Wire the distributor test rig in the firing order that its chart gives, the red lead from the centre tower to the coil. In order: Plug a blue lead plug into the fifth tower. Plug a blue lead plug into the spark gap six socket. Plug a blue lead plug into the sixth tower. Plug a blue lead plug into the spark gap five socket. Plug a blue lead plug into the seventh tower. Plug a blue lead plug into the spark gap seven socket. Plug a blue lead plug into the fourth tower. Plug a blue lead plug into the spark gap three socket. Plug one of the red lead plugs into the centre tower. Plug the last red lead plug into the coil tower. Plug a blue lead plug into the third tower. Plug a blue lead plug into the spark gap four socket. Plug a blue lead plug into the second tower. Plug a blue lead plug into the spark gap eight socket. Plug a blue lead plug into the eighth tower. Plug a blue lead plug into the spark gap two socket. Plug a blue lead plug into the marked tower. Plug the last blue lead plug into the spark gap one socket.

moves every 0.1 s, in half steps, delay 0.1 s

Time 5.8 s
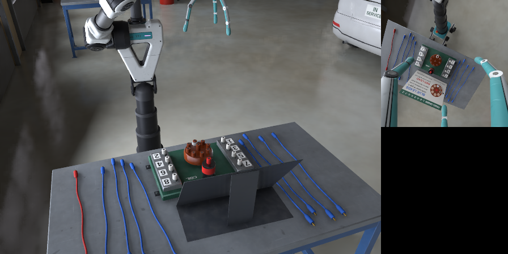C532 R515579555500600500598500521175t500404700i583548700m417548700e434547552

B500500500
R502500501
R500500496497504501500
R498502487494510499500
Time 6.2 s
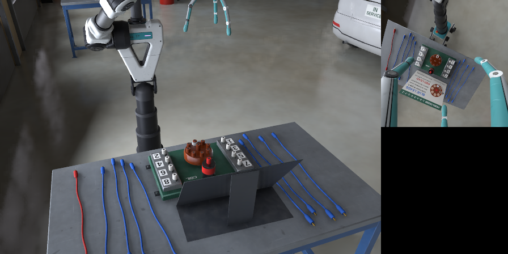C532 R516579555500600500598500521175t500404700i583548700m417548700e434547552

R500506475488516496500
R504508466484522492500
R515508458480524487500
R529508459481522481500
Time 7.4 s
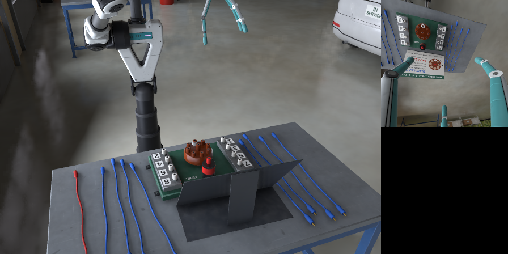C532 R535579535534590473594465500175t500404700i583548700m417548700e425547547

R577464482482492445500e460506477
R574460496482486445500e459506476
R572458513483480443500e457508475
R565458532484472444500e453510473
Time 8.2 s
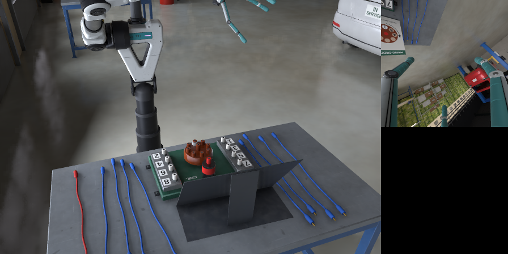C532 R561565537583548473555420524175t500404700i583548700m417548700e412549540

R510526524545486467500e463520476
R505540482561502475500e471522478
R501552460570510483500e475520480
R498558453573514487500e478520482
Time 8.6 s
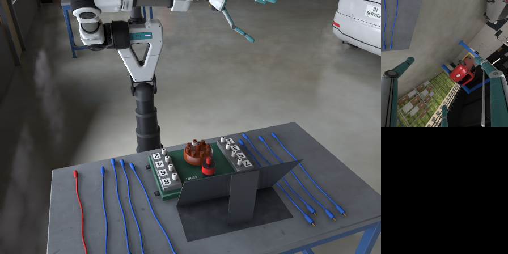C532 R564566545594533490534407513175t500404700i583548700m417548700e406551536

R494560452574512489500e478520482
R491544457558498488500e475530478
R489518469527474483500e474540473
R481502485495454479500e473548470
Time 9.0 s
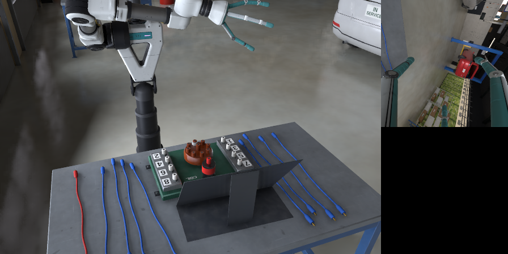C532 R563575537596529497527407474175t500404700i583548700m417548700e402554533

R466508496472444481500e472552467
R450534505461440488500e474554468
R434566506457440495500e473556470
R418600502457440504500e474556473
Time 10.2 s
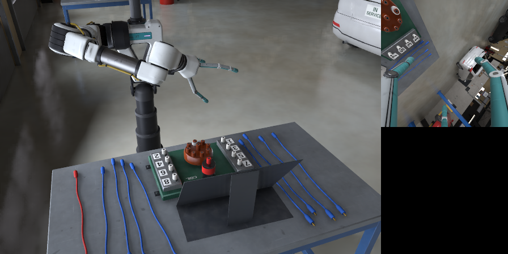C532 R513630533556559559538419546175t500404700i583548700m417548700e387581521

R322642456488464557500e489540492
R323624458491468556500e488536493
R326606460493472555500e488538493
R334588462497476553500e489534494
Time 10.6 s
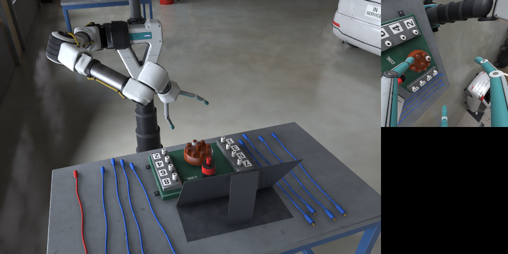C532 R481655525523575562550436559175t500404700i583548700m417548700e384588519

R344572465499480549500e491530495
R358558470500482547500e493528496
R373544476502484544500e492526498
R388532481503486538500e495524497
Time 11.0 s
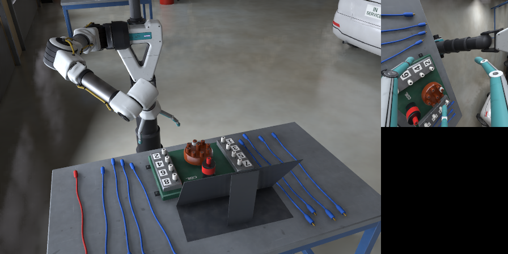C532 R456667519498578563558450564175t500404700i583548700m417548700e382591519

R405524483503490533500e499520497
R420518489503492529500e496518498
R438512492501494523500e501514498
R455506494502496517500
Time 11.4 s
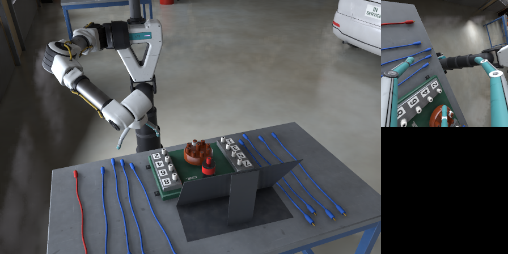C532 R437672516479574563563460567175t500404700i583548700m417548700e380595518

R471502498501496512500
hold
hold
R501498503
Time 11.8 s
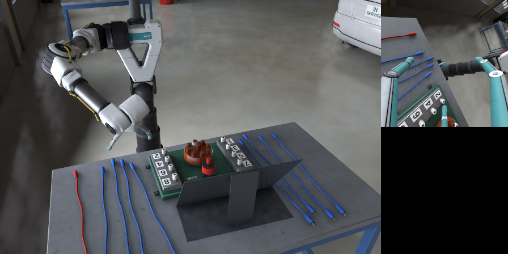C532 R430673515472572564564465568175t500404700i583548700m417548700e380595518

hold
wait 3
R504496505
R503496506
hold
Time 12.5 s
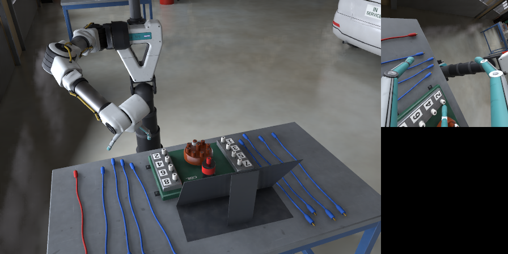C532 R430673515472572563564465568175t500404700i583548700m417548700e380595518

hold
hold
R501504507t500502500i498499500m502499500
R499512515t500508500i493496500m507496500
R496526525t500512500i490494500m510494500
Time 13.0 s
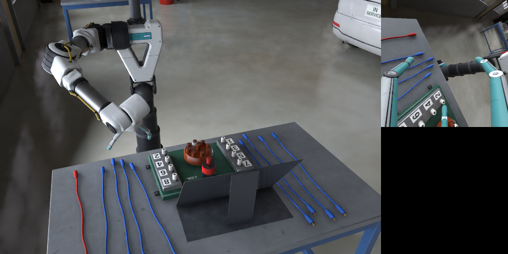C532 R431673516472572563564465568175t500405700i582547700m418547700e380596518

R491540534t500511500i490494500m510494500
R491552534t500511500i490495500m510495500
R493560530t500511500i490495500m510495500
R498564517t500511500i491495500m509495500
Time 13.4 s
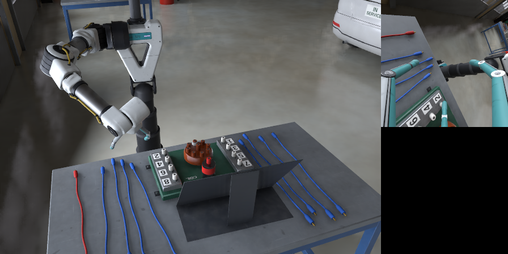C532 R429678519472572563564465568148t500420700i569540700m431540700e378598518

R504566502t500511500i491494500m509494500
R507564486t500511500i491494500m509494500
R510564476t500511500i490494500m510494500
R509562478500502500500t500511500i490494500m510494500
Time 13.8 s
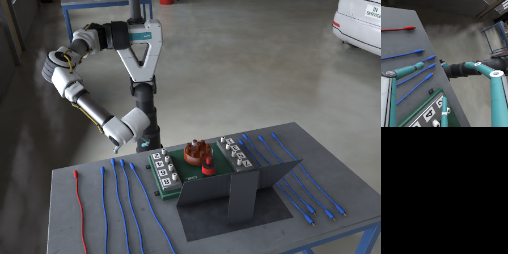C532 R429689520472572564564465568118t500435700i557533700m443533700e379604518

R507564486t500511500i490494500m510494500
R503566499t500512500i490494500m510494500
R498568508t500512500i490494500m510494500
R496568516t500512500i490494500m510494500
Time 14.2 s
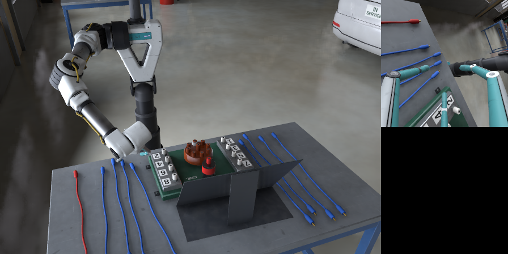C532 R430700517472571564565465567088t500450700i544525700m456525700e384611518

R495568518t500512500i489494500m511494500
R495566518t500512500i489494500m511494500
R496562516t500513500i489494500m511494500
R495550513t500513500i489494500m511494500
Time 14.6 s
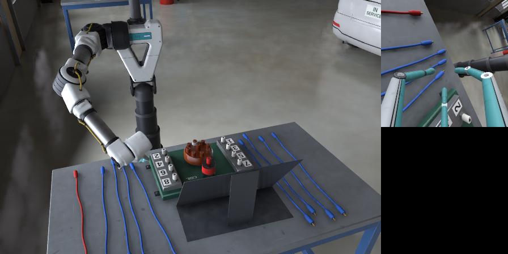C532 R429712519472571564565465568057t500466700i531518700m469518700e385618519

R497536510t500506500i489494500m511494500
R499520506t500506500i495497500m505497500
Rt500502500
Rt500508498i493496498m507496498
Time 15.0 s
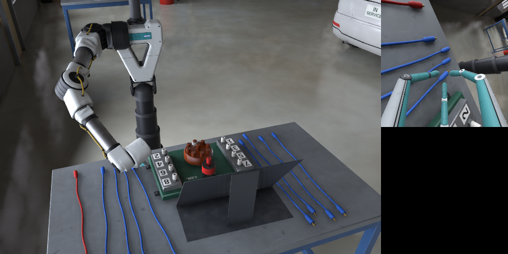C532 R429719521472572564565465568029t500478700i518510700m482510700e385622519

Rt500501500i498499500m502499500
Rt500504499i494497498m506497498
Rt500498501i502501501m498501501
R503506511500498500500
R509522525498496499500
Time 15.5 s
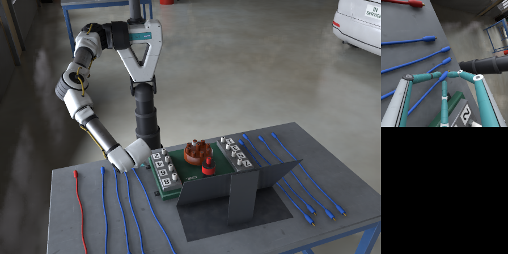C532 R429719521472572564565465568019t500484699i513508698m487508698e385623519

R511536531
R508542523
R505534512t500506500i495497500m505497500
R503524504
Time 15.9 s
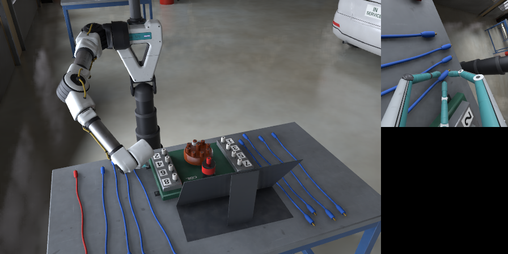C532 R430724524471572563563465569024t500482700i516509700m484509700e386625520

R502512501t500506500i495497500m505497500
R502506501t500501500i495497500m500499500
R500502504t500502499i498499499m501498499
R497500510t500508497i489494495m509493496
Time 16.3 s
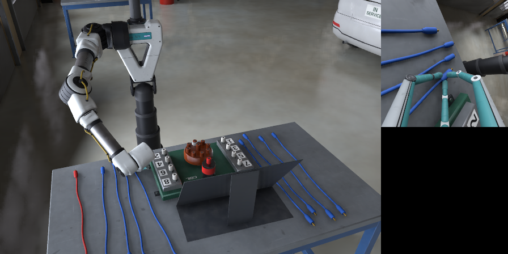C532 R430727524471572563563465569014t500488700i511507700m489508700e387627520

R490496527496500500500
R482494547494502499500i490494496
R472494574492504498500i490494497m510493497e434470497
R465494592493504496500t500509497i489494496m511492496
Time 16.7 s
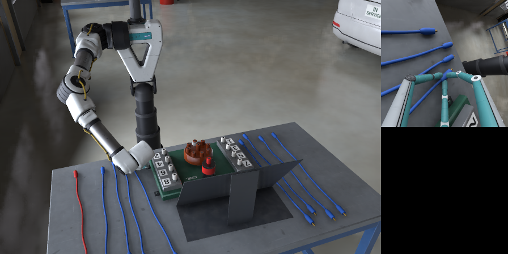C532 R428727529472574562564466569011t500488699i510506699m489507699e381624520

R458494605493504496500m512492495
R455496614493504496500t500510497i489494496m513491495
R456500613493504496500t500509497i491495497m511493495
R459504607493504496500t500507498i494497499m509494497e423502518
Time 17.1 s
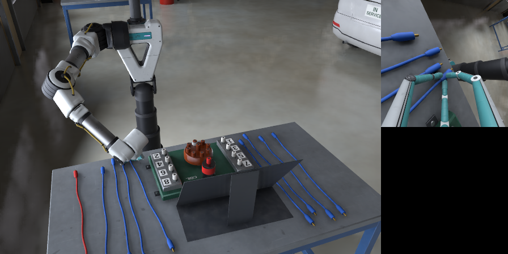C532 R423727542474577559564468570010t500488699i509505698m489507700e371620520

R464512594493504496500e430518522
R469520583493504496500t500507498i493496498m509492496
R478520563493504496500t500508497i493496497m510490495
R486516544t500510497i491495497m512490495
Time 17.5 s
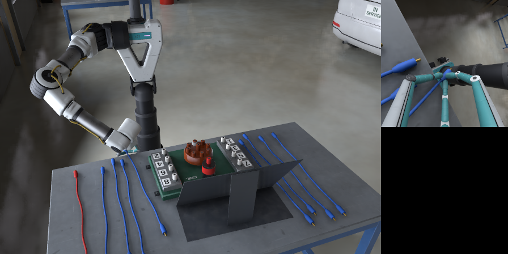C532 R416729559478580556565470570010t500489699i508505699m490508700e358622524

R492510528t500505499i496498499m506495498
R496504516t500499500i501501500m500500501
Ri502501500m499501500
Rt500498500i503501500m499501500
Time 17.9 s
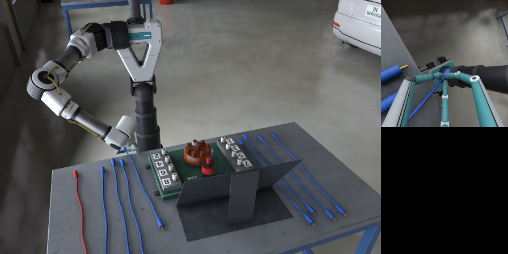C532 R414731563479581555565470570010t500488699i507504699m489508700e356622525

Rt500498500i503502500m498501499
Rt500497500i503502500m497501500
Rt500496500i505503501m496501500
Rm498500500
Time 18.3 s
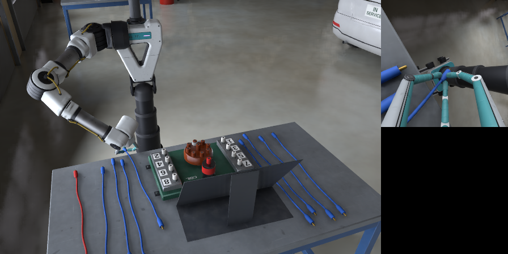C532 R414731564479581555565470569016t500485699i511506699m487510700e356622525

hold
Rm500499500
R501498503t500495500i505503500m495501500
R500500504497500501500t500494500i506503500m495502500
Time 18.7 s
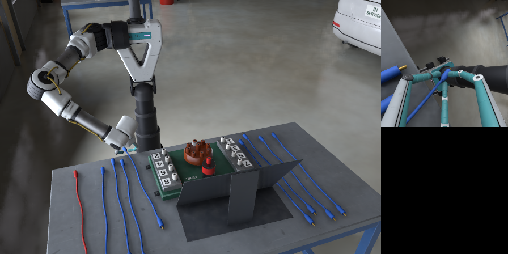C532 R414731564479581555565470569022t500482699i515509700m485510700e356623525

R499500506
hold
R501498503500500500500
hold
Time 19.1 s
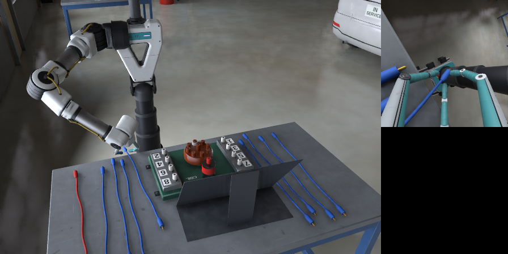C532 R414731564478581554566471570034t500477699i520512700m480512700e356622525

hold
hold
R501506507502494501500t500502500i498499500m501499500
R500512509505488503500t500505499i494496498m507496498
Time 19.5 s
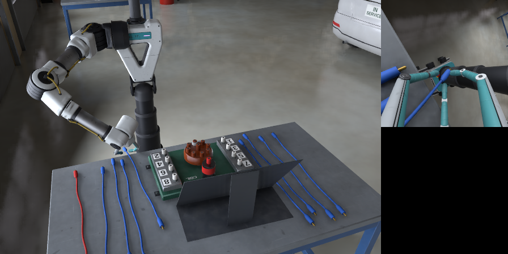C532 R414731564479581554566471570034t500477699i520512700m480512700e356622525

R500512509t500502500i498499500m503498500
R502506505t500504500i496498500m504498500
Rt500504501i497499501m503498501
Rt500504500i496498500m504497500
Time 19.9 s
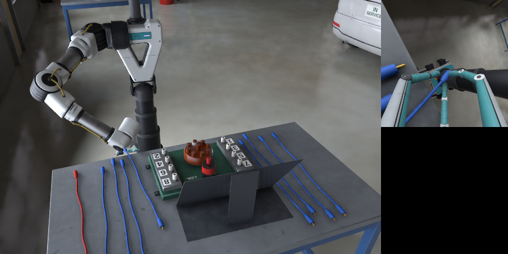C532 R414733565475580555562470572022t500482699i515509699m486508700e359624524

Rt500505500i496498500m505497500
Rt500505500i496497500m505497500
Rt500501500i499499500m502499500
Rt500509496i488493495m513493494
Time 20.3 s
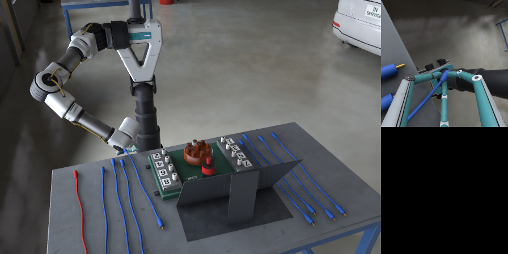C532 R414733565475580555562470572016t500486700i513507700m488507701e359624524

Rt500518492i477487489m524487488
Rt500523490i471484485m529483484
R501488503m528483485
R501474503t500520492m527482486
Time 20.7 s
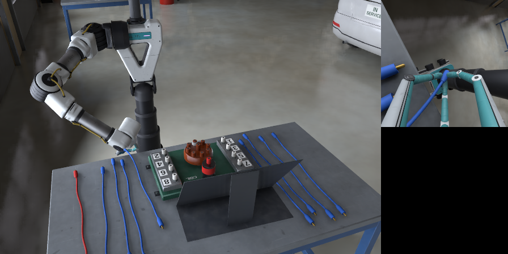C532 R414733565475580555562470572012t500488698i511506699m491507699e359624524

R501456503
R502444501
R501454503
hold
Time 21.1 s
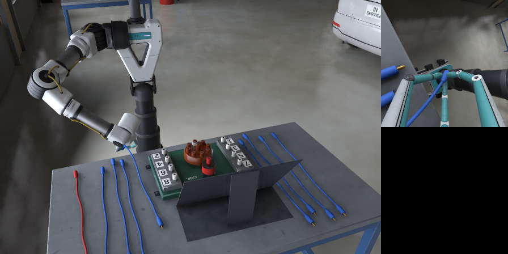C532 R414727565475580555562470572012t500488698i511506699m490506699e358621524

hold
hold
R502498501i472486487m527481486
hold
hold
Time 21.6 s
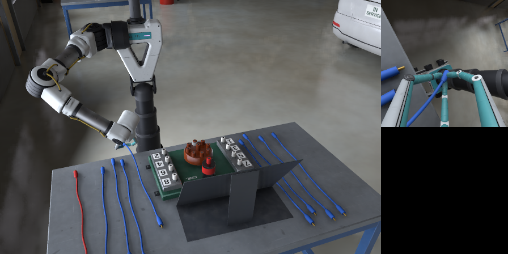C532 R413725565475580555562470572012t500488698i511506699m490506699e357619524

hold
hold
hold
R496482503496500498500
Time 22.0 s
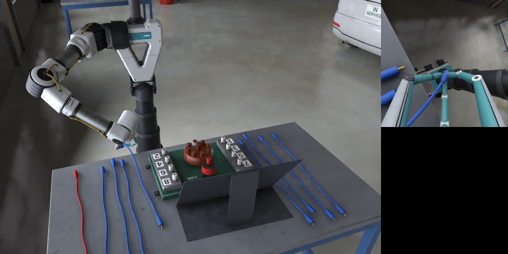C532 R413725565475580555562470572012t500488698i511507699m490506699e357619524

R490464502495500497500
R479430500489500494500
R468404501485500494500
R461380502481502492500
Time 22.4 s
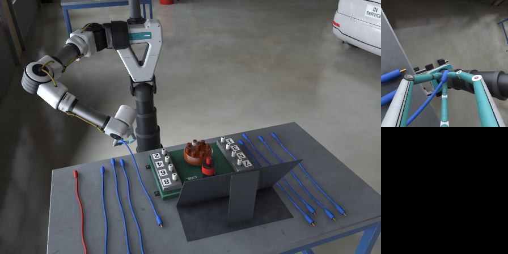C532 R411718565476582552562471573012t500488698i511507699m490506699e353616525

R456370502480502491500e401404545
R456364502478502491500
R456362502478502491500
R459362501480502491500
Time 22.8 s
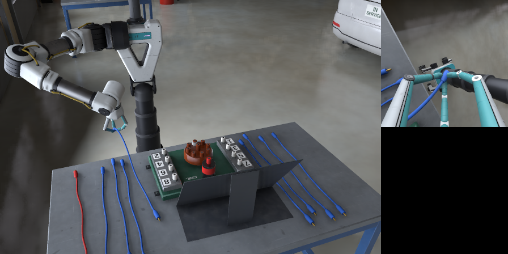C532 R404698564482589542561477576012t500488698i511507699m490506699e338601531

R464364499480502491500t500519493i472486486m527480485
R481368492480502491500
R503376486480502491500e455448551
R538398479480502491500e495444518
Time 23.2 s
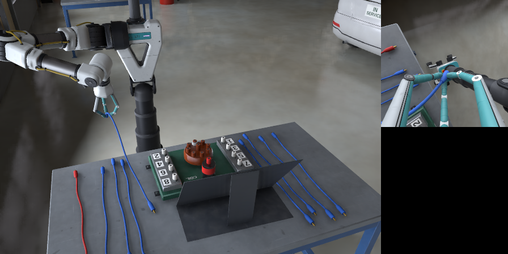C532 R400674561489595529561484577012t500488698i510507698m489505699e322588545

R571424472478502491500
R601460467478502491500
R620490466478502491500i473485487m528482485
R627514465479502489500
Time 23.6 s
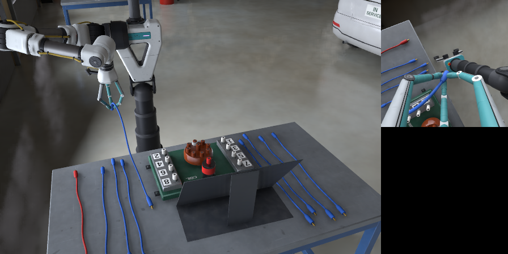C532 R413665555494598517561490578012t500488698i510507698m489505699e331579539

R630526467479502489500e604480440
R630532469477504488500e608484446
R629534471477504488500e609488452
R629536471478502486500e610494459
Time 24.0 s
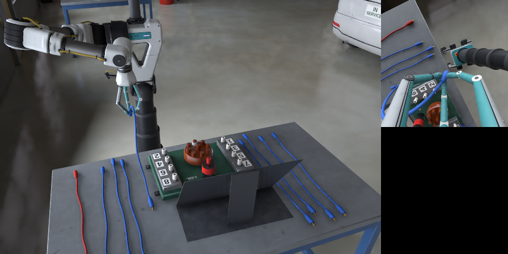C532 R432669550499600507562495578012t500488698i510507698m489505699e346576531

R629536471478502486500
R630534469478502486500i474484487m529483485
R630534469478502486500
R630536469477502488500
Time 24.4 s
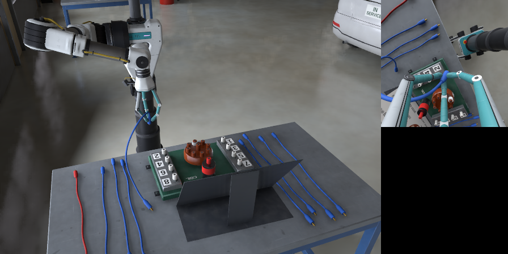C532 R454676543506600495563501578012t500488698i510507698m489505699e367575524

R630536469477502488500
R630534469477502488500e616510494
R630530469478502486500e613510501
R629526466478502486500
